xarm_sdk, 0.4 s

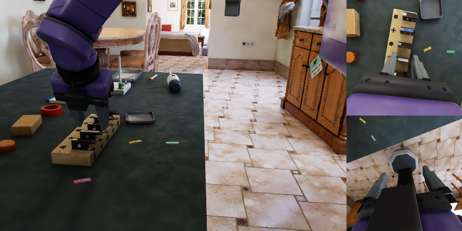R 354 -63 281, 0 0 -100, 0 -100 0, 94. L 604 177 68, 14 -48 -87, -99 -15 -8, 40. Camera 318 694 284, 21 -92 -34, -97 -23 2
right.set_servo_cartesian([353.9, -62.6, 280.8, -180.0, 0.1, 0.1])
right.set_gripper_position(850)
left.set_servo_cartesian([603.8, 176.7, 67.8, -174.8, -29.6, -83.8])
left.set_gripper_position(361)

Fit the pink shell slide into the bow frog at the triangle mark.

right.set_servo_cartesian([353.0, -62.4, 281.3, -180.0, 0.0, 0.1])
left.set_servo_cartesian([576.0, 264.4, 62.0, -179.4, -30.0, -61.7])
